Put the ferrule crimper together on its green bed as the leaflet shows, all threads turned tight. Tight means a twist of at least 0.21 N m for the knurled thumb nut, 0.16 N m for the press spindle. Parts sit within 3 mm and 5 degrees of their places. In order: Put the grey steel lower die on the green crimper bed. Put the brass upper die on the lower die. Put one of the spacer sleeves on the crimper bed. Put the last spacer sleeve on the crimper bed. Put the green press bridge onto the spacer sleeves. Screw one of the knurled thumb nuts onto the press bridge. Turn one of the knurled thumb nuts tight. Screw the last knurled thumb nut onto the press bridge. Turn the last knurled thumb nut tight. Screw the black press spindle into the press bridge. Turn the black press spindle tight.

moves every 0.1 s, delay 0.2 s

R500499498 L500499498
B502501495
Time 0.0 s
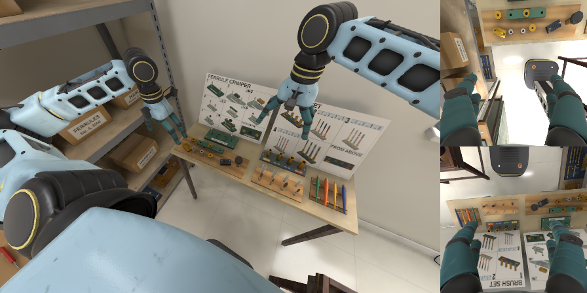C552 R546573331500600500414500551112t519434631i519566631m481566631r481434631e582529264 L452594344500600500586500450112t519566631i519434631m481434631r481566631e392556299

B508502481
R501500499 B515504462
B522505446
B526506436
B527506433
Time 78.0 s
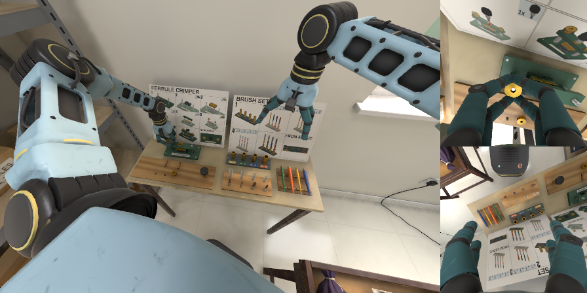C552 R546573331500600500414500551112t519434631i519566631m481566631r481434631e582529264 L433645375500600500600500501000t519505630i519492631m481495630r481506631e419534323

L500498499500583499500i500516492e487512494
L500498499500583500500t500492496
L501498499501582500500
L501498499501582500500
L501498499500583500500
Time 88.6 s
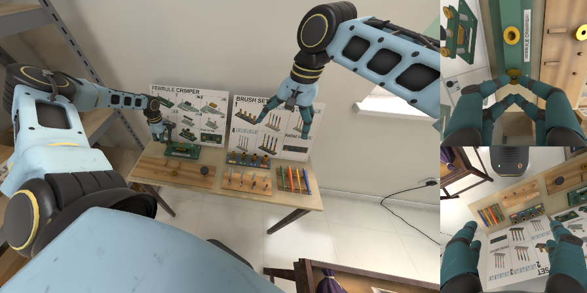C551 R546573332500600500414500551112t519434631i519566631m481566631r481434631e582529266 L428643378501600500470501405011t518514628i519487629m481497629r481506629e408543319

L509509505501567501500e514500511
L510509503501567501500e513500510
L511509501501567501500e512499508
L511509499501568501500e509500506
L511509498501568500500e507501505
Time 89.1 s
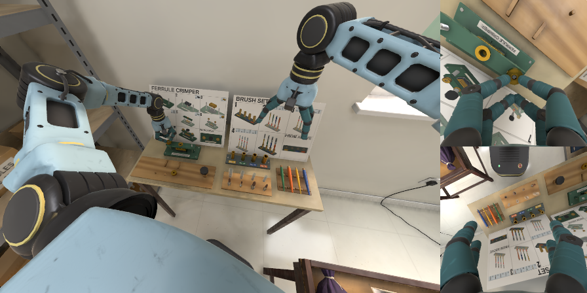C551 R546573332500600500414500551112t519434631i519566631m481566631r481434631e582529266 L430643381501600500407500463011t518514628i519487629m481497629r481506629e412543322

L511509496501568500500e506500504
L510509494501568500500e503501502
L509509492501568500500e499503500
L508509490500568499500e496505498
L506509490500564499500e498502499
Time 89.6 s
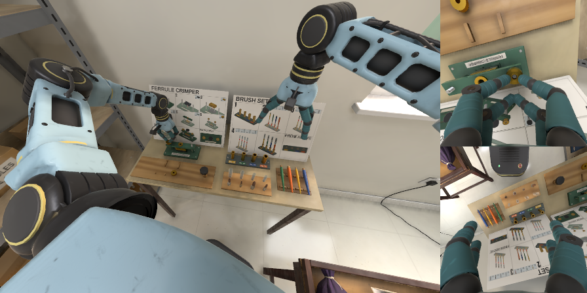C551 R546573332500600500414500551112t519434631i519566631m481566631r481434631e581529266 L434643380499600500412500548011t519515628i519488628m481497629r481506629e414542323

L503509490500556499500e499499499
L502509492501542499500
L500509494500527499500
hold
hold
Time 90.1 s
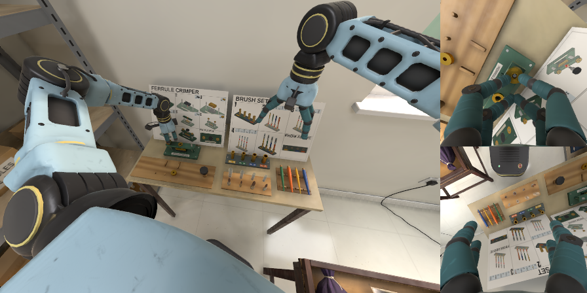C551 R545573332500600500414500550112t519434631i519566631m481566631r481434631e581529266 L437643378499600500466499594010t521515628i519488628m481497629r481506629e413541323

hold
hold
hold
L497498498t499480491i500530482m500529478r500470478
L497487497500500499500t499490497i500516493m500512491r500486491
L498482492500492499500t499503501i500497501m500490500r500508500
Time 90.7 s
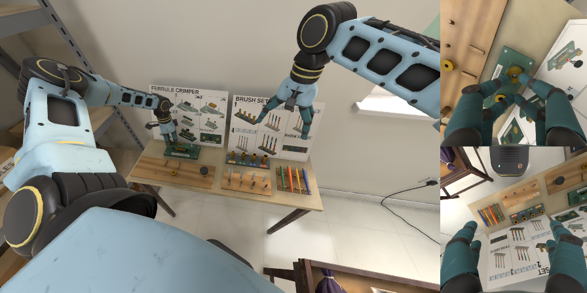C551 R546573332500600500414500551112t519434631i519566631m481566631r481434631e581529266 L437643377499600500472500596010t521515628i519488628m481497629r481506629e413541323

L500479485501479499500t499508502i500490502m500482502r500516502
L503482472501460500500t498511503
L506490463500444500500m500487502e484491484
L507496458500432500500e488486485
L507500456500426500500r500502500e494480488
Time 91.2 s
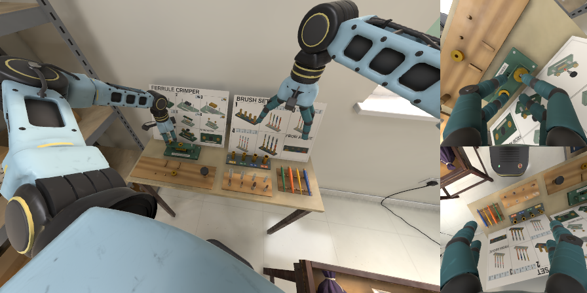C552 R546573331500600500414500551112t519434631i519566631m481566631r481434631e582529264 L438638372500600501450499586024t519521631i519481630m481482631r481519631e408539317

L507505454500423500500e499477491
L506510453499422500500e504479496
L506523452499422499500e508487503
L506534453499422499500
L506537453500423499500
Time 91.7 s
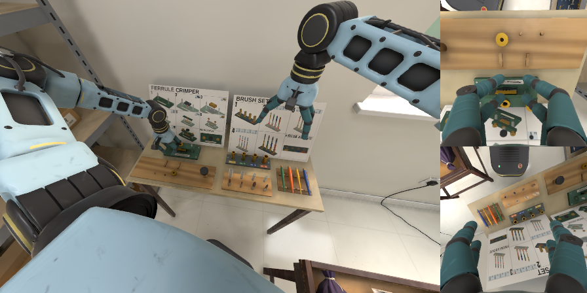C552 R546573331500600500414500551112t519434631i519566631m481566631r481434631e582529264 L440639356500600501400499507028t518522631i519478631m481478631r481522631e405532312

L507533456500427499500
L506522463500439499500e503507505
L505511472500454499500e501504502
L503504482500472499500
hold
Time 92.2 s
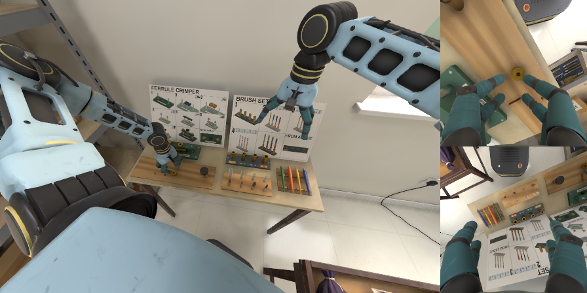C552 R546573331500600500414500551112t519434631i519566631m481566631r481434631e582529264 L443652340500600500435500424028t518522631i519478631m481478631r481522631e408532315

L501500495500494500500
hold
hold
L500499499
L500500499t500499500m500501500r500499500
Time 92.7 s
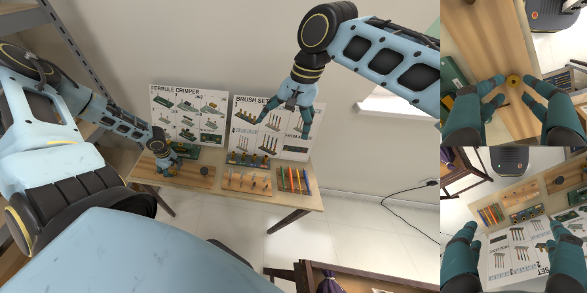C552 R546573331500600500414500551112t519434631i519566631m481566631r481434631e582529264 L443652337500600500450500413028t518522631i519478631m481478631r481522631e408532315

L500504499t500494498i500509497m500510497r500490497
L500509499t500497500i500503500m500503500r500497500
L500515498t500492498i500513496m500513496r500486496
L500518499t500502501i500498501m500498501r500501501
L500517498t500494498i500509497m500510497r500490497
L500512499t500503501i500495502m500495502r500506502
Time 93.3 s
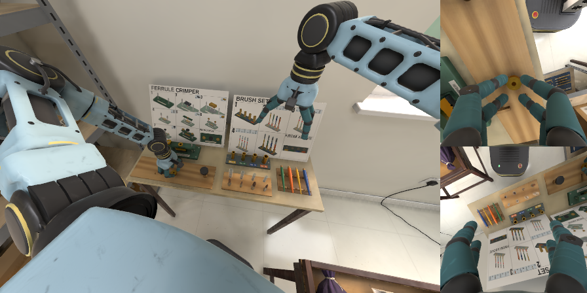C552 R546573331500600500414500551112t519434631i519566631m481566631r481434631e582529264 L443655337500600500450500413015t518516630i519485629m481485629r481514629e408535315

L500507498i500496502
hold
Lm500496501
hold
hold
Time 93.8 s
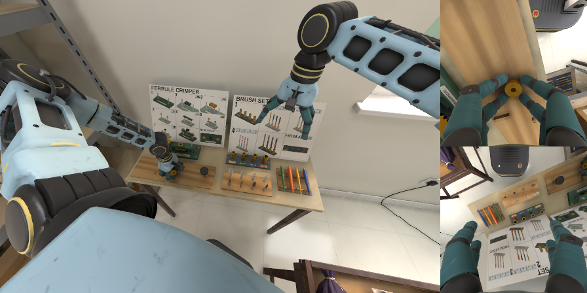C552 R546573331500600500414500551112t519434631i519566631m481566631r481434631e582529264 L443659337500600500450500413020t518519631i519482631m481482631r481518631e406540316

Lt500496500i500505500m500504500r500495500
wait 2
Lt500496500i500505500m500504500r500495500
Lt500496500i500505500m500504500r500495500
Li500505500m500504500r500495500
Lt500496500i500505500m500504500r500495500
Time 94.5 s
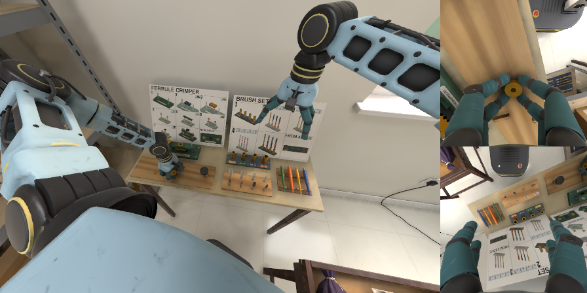C552 R546573331500600500414500551112t519434631i519566631m481566631r481434631e582529264 L443660337500600500450500413010t518514631i519487631m481486631r481513631e406541316

Lt500496500i500505500m500504500r500495500
Li500505500m500504500r500495500
Lt500501500i500505500m500505500
Lt500498499i500505497m500504498r500495497
Lt500495498i500510495m500508496r500490495
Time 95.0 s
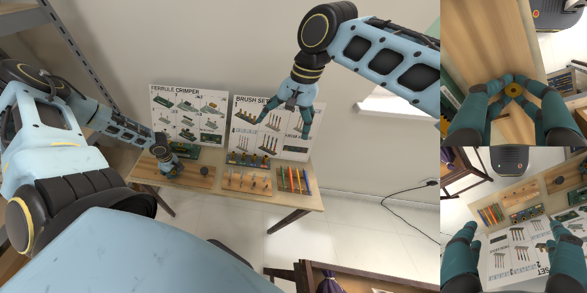C552 R546573331500600500414500551112t519434631i519566631m481566631r481434631e582529264 L443659337500600500450500413002t518510631i519492632m481490631r481508632e406541316

Lt500491496i500513493m500512494r500487493
hold
Lm500511495r500488494
L501498499
L502494501500496500500
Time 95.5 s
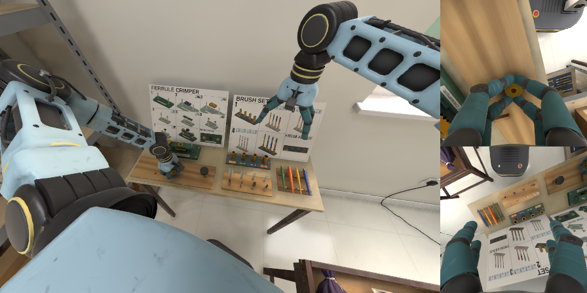C552 R546573331500600500414500551112t519434631i519566631m481566631r481434631e582529264 L443660337500600500450500413000t519507630i519495630m481493630r481505630e406541316

L504488504500489500500
L508477511500475500500e501489498
L513463520500459500500e502483497
L518452528500444500500e503480497
L521448534500433500500e506481499
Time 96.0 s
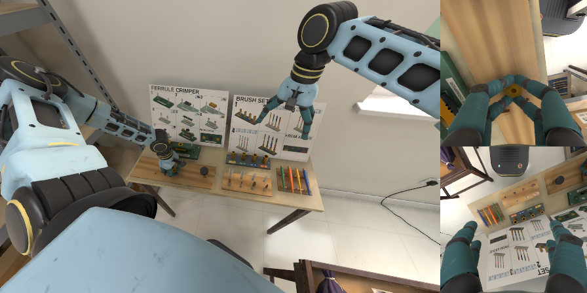C552 R546573331500600500414500551112t519434631i519566631m481566631r481434631e582529264 L445656339500600500463500407000t519507630i519495630m481493630r481505630e406539315

L523455536500428500500e510487504
L524468537500426500500e518492512
L525481537500425500500e526496519
L525491537500425500500e534497524
L525497537501426500500
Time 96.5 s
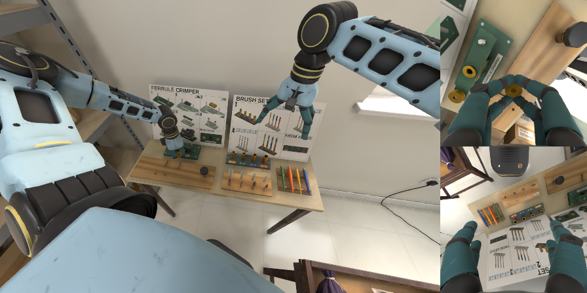C552 R546573331500600500414500551112t519434631i519566631m481566631r481434631e582529264 L452640353500600500548500412000t519507630i519495630m481493630r481505630e409532315

L525500536501427500500
L522502531502436500500
L517505524501449500500
L512505516501466499500
hold
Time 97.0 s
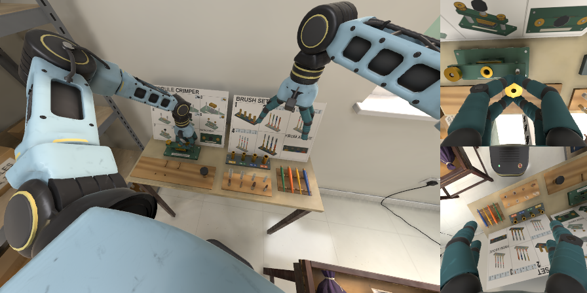C552 R546573331500600500414500551112t519434631i519566631m481566631r481434631e582529264 L461639367499600499599501488000t519507630i519495630m481493630r481505630e422532324

hold
L501500500501497500500
hold
hold
hold
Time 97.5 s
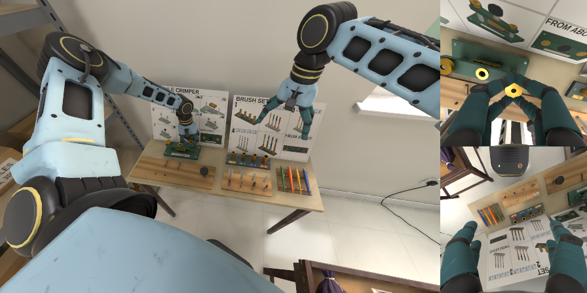C552 R546573331500600500414500550112t519434631i519566631m481566631r481434631e582529264 L463641370500600500599500510000t519507630i519495630m481493630r481505630e427533327

hold
L500501499501495500500t500492497i500513493m500513494r500486493
L499503499501489500500i500514493
L499507499500477500500m500514493r500485492
L500509498500469500500
L500509498500468500500
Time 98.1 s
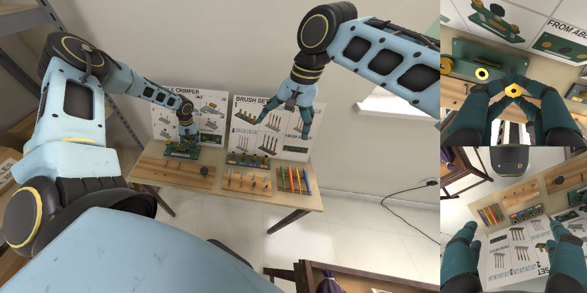C552 R546573331500600500414500551112t519434631i519566631m481566631r481434631e582529264 L463641370500600500599500514000t519507630i519495630m481493630r481505630e427533327

L500507498500475500500
L500504499500494500500t500492496
L500501499500515500500
L501499499501540500500i500513493
L501499499501558500500
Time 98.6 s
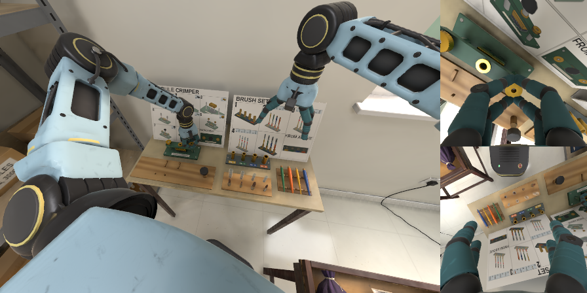C552 R546573331500600500414500551112t519434631i519566631m481566631r481434631e582529264 L463645370500600500589500546000t519505629i519497630m481496629r481503629e430534328

L501499499500570500500
L501499499500576500500
L501499499500578500500
L501499498500579500500e496504499
L500499498500578500500e500501500
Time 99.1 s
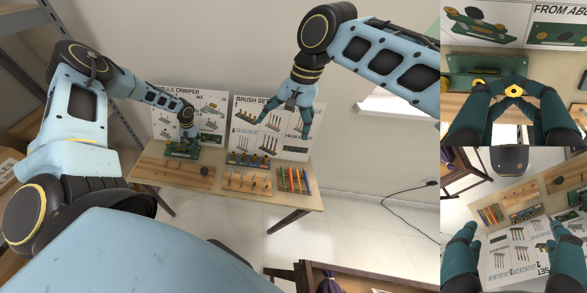C552 R546573331500600500414500551112t519434631i519566631m481566631r481434631e582529264 L463645370500600500598500478000t519504628i519497629m481496629r481503629e427537328

L500499498500578500500
L501499498500578500500e502501501
L501499498500579500500
L501499498500579500500e503500501
L500499498499579500500e502501501
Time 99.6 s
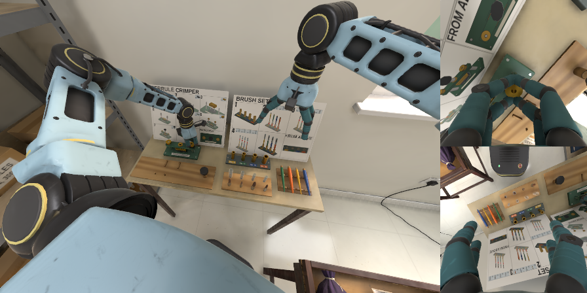C552 R546573331500600500414500551112t519434631i519566631m481566631r481434631e582529264 L463645370500600500532501405000t519504628i519498629m481497629r481503629e425538327

L500499498499579500500
L500499498500579500500e502500501
L500499498500579500500
L500499498500579500500e505499502
L500499498500579500500
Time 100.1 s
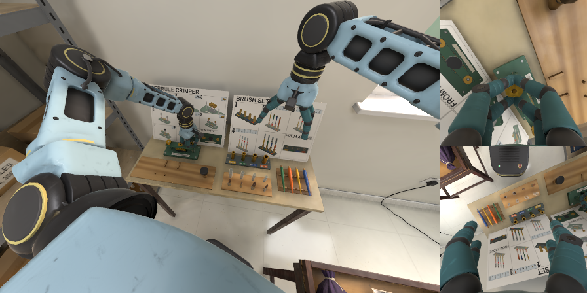C552 R546573331500600500414500551112t519434631i519566631m481566631r481434631e582529264 L463645370500600500442500418000t519504628i519498629m481497629r481503629e425538327

L500499498500578500500t499495498e502501501
L500499498500578500500e503500501
L500499498500578500500
L500499498500579501500e502502501
L500499499500579500500e502501501
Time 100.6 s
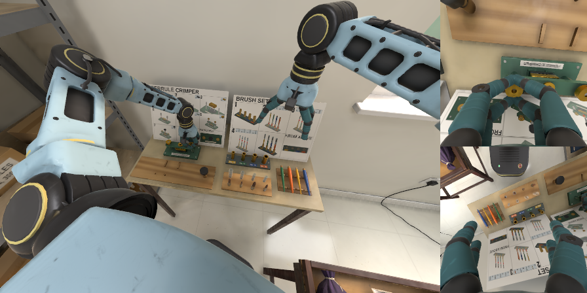C552 R546573331500600500414500551112t519434631i519566631m481566631r481434631e582529264 L463645370500600500402500518000t519504628i519498629m481497629r481503629e425538327

L500499499500579500500
L500499499500579500500e504500502
L500499499501579500500
L500499499501577500500e501502501
L500499499501569500500
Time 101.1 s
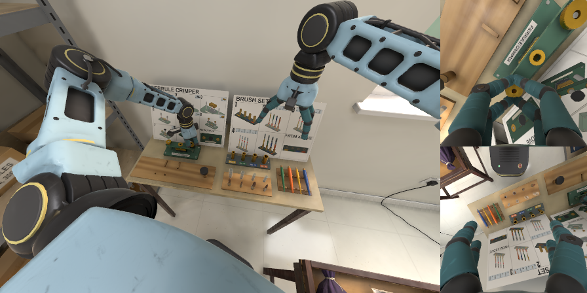C552 R546573331500600500414500550112t519434631i519566631m481566631r481434631e582529264 L463645370500600500466500594000t519504628i519498629m481497629r481503629e425538327

L500499499500558500500
L500499499500539500500
L500499499500522500500
hold
hold
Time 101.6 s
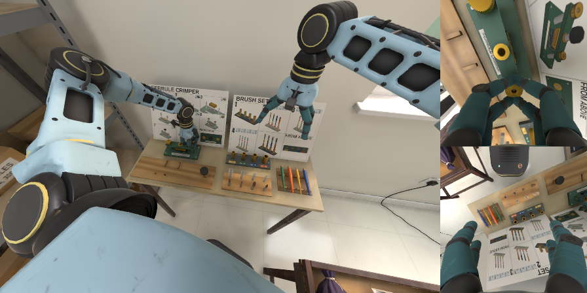C552 R546573331500600500414500551112t519434631i519566631m481566631r481434631e582529264 L463645370500600500549500587000t519504628i519498629m481497629r481503629e424539327

hold
hold
L501499499500499500500m500510495r500488494
L501499499500496500500t499499499i500506496m500505497r500493496
L501499499500484500500t499506501i500495500m500496500r500504500
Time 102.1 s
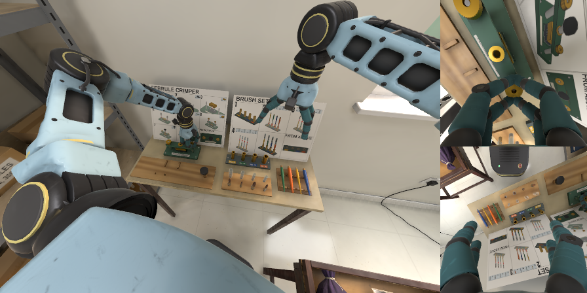C552 R546573331500600500414500551112t519434631i519566631m481566631r481434631e582529264 L463645370500600500556500583000t519504629i519498629m481497629r481502629e423540327

L500499499500470500500t499511502i500488502m500489502r500512502
L500499499501450500500t499511502i500487502m500489502r500514502
L500499498500435500500t500509502i500487502m500488502r500514502e510493503
L500499498500424500500t500504501i500489501m500491502r500511501
L500498498500420500500t500500501i500496501m500497501r500503501
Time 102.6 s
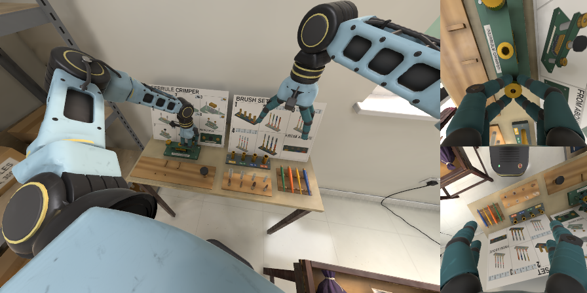C552 R546573331500600500414500551112t519434631i519566631m481566631r481434631e582529264 L463645370500600500526500597009t518514630i519488630m481488630r481512630e424539327

L500498499500418501500t500499500i500501500m500501500r500499500
L500498499500417501500r500497500e517488503
L500499498500416500500m500502500
L500499498500416500500
L500499498500416500500
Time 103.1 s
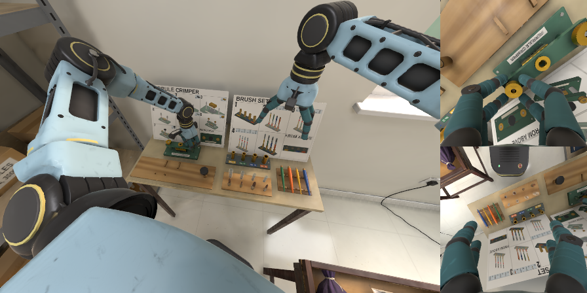C552 R546573331500600500414500551112t519434631i519566631m481566631r481434631e582529264 L463645370500600500429500570015t518515631i519484631m481484631r481516631e428535328

L500499499500417500500
L500498499500417500500e509497502
L501498499500417500500e503500501
L500498499500417500500e501502501
L500498498500417500500e501502501
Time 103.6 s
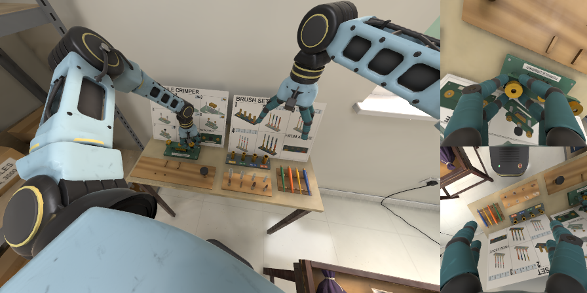C552 R546573331500600500414500551112t519434631i519566631m481566631r481434631e582529264 L463645370500600500405500468015t518515631i519484631m481485631r481515631e434531329

L500499498500417500500e501502501
L500499498500417500500e499502500
L500499498500416500500e501502501
L500498499500416500500e501502501
L500498499500416500500e501501501
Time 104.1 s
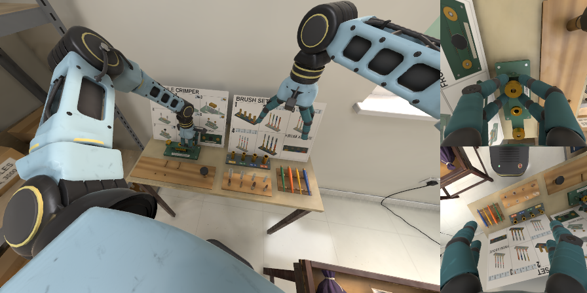C552 R546573331500600500414500551112t519434631i519566631m481566631r481434631e582529264 L463645370500600500485500401015t518515631i519484631m481485631r481515631e434531328

L501498499500417501500e501502501
L501499498501417501500e500502501
L500499498501417501500
L500499498501417500500e500501500
L500498499501418500500
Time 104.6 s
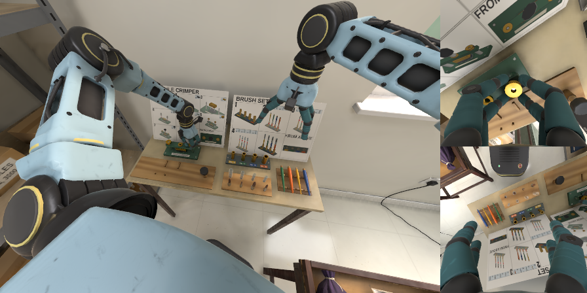C552 R546573331500600500414500551112t519434631i519566631m481566631r481434631e582529264 L463644370500600500581500442015t518515631i519484631m481485631r481515631e434531328

L501498499500427500500
L500498499500440500500
L500499498500460500500
hold
hold
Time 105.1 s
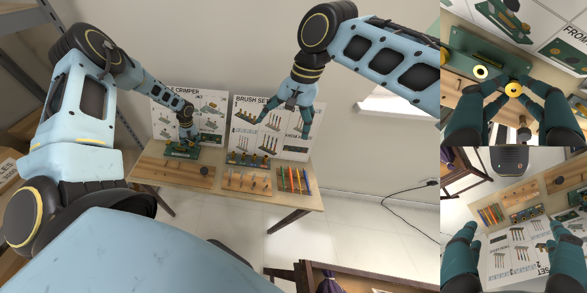C552 R546573331500600500414500551112t519434631i519566631m481566631r481434631e582529264 L463644370500600500594500535015t518515631i519484631m481485631r481515631e436530329

hold
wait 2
Lt500495500i500505500m500505500r500495500
L501499499500501500500
L500499499500502500500i500505500m500505500r500495500
L500499499500503500500t500495500i500505500m500505500r500495500
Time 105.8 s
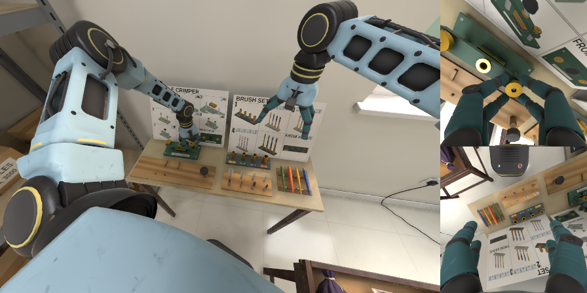C552 R546573331500600500414500550112t519434631i519566631m481566631r481434631e582529264 L463644370500600500589500546014t518515631i519485631m481485631r481515631e437529329

L500499498500506500500t500495500i500505500m500505500r500495500
L500499498500511500500t500495500i500505500m500505500r500495500
L500499498500522500500t500499500m500502500
L500499498500534500500t500496498i500507497m500507497r500494497
L500499498500551500500t500492496i500512494m500512494r500488494
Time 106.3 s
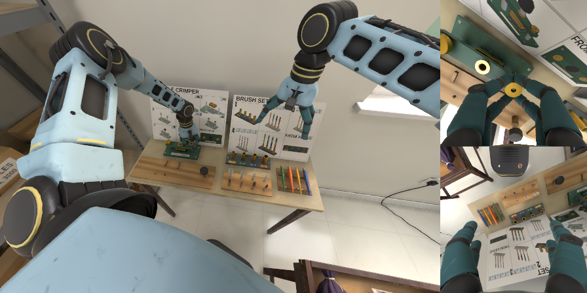C552 R546573331500600500414500551112t519434631i519566631m481566631r481434631e582529264 L463644370500600500591500541001t519508632i519491632m481491632r481509632e436529329

L500499499500565500500t500490494i500516491m500516491r500484491
L501499499501575500500
L501498499501580500500t499491496i500516492m500515492r500484492e485512499
L501498498500582500500
L501498498500583500500m500514493
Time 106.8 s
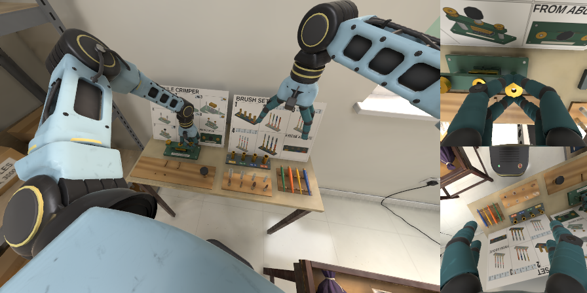C552 R546573331500600500414500551112t519434631i519566631m481566631r481434631e582529264 L463644370500600500597500477000t519505629i519493630m481495630r481506630e431533328

L500498498500583500500
L500498499500583499500
L500498499500583499500e495506499
L500498499500583500500
L501498498500583500500r500487493e501502501
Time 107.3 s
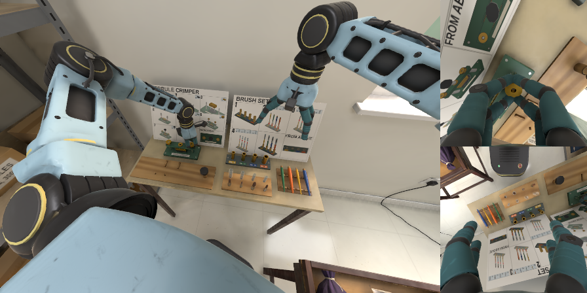C552 R546573331500600500414500551112t519434631i519566631m481566631r481434631e582529264 L463645370500600500525500403000t519505630i519493631m481495630r481506630e426537327

L501498498500583500500e503499501
L501498498500583500500
L500498498500583500500e505499502
L500498498500583500500
L500498498500583501500e502501501
